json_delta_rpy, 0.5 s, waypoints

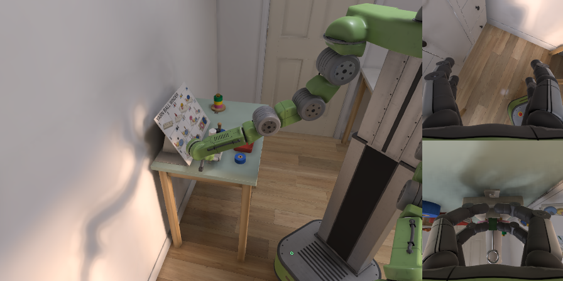R 426 -544 32, -50 -50 -70, 71 -70 0, 6, tips 19 -12 129, 18 10 128, -18 14 129, -18 -14 130. L 577 287 124, 56 -21 -80, -35 -94 0, 126, tips 18 74 147, 18 -74 147, -18 -74 147, -18 74 147. Base. Camera 912 371 902, -38 -70 -60, -87 50 -3

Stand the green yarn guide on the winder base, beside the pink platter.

{"right": {"position": {"x": 0.2, "y": 0.8, "z": 0.1}, "rotation": {"roll": 0.1, "pitch": -0.1, "yaw": 0.0}, "grip": 0.34, "thumb": {"thumb_x": 0.0, "thumb_y": -18.8, "thumb_z": 3.0}, "index": {"index_x": 0.0, "index_y": 20.5, "index_z": 2.8}, "middle": {"middle_x": 0.0, "middle_y": 16.2, "middle_z": 1.2}, "ring": {"ring_x": 0.0, "ring_y": -15.9, "ring_z": 1.0}}, "left": {"position": {"x": 0.1, "y": -0.2, "z": 0.0}, "thumb": {"thumb_x": 0.0, "thumb_y": -0.4, "thumb_z": 0.0}, "index": {"index_x": 0.0, "index_y": 0.3, "index_z": 0.1}, "middle": {"middle_x": 0.0, "middle_y": 0.3, "middle_z": 0.1}, "ring": {"ring_x": 0.0, "ring_y": 0.4, "ring_z": -0.1}}}
